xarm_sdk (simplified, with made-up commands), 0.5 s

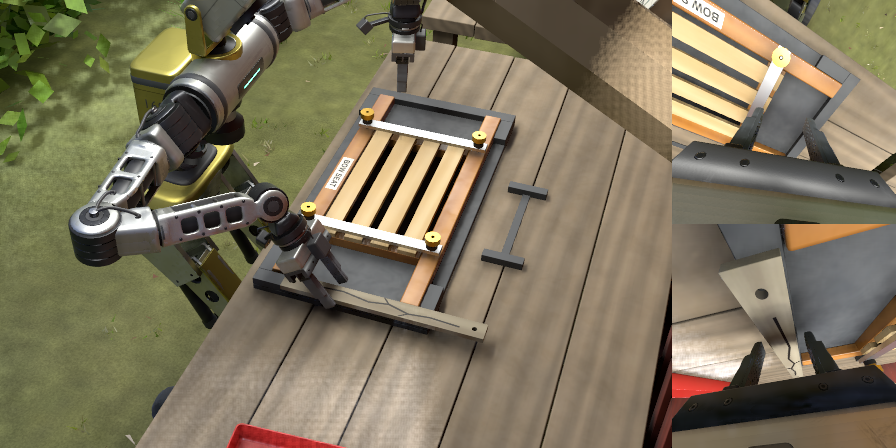R 417 -337 895, 57 1 -82, -1 100 0, 56. L 367 205 1004, 0 0 -100, -27 96 0, 56. Base. Camera 874 -1475 2130, -28 70 -66, 93 36 -1
right.set_servo_cartesian([417.3, -336.6, 894.9, 180.0, 34.9, -179.5])
right.set_gripper_position(431)
left.set_servo_cartesian([366.8, 205.1, 1003.7, -179.9, -0.1, -164.2])
left.set_gripper_position(433)
base.move(0.0, 0.0, 0.0)

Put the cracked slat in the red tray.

right.set_servo_cartesian([417.3, -336.6, 900.9, 180.0, 34.9, -179.5])
right.set_gripper_position(194)
base.move(0.1, 0.0, 0.0)
